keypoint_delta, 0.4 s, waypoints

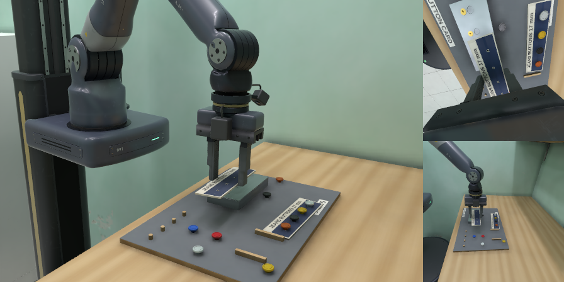R 35 281 707, -1 100 -4, 89 -1 -46, 47. Camera 355, 0 29 96, 100 -2 0

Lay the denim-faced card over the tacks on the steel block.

R505500508500500480504500520
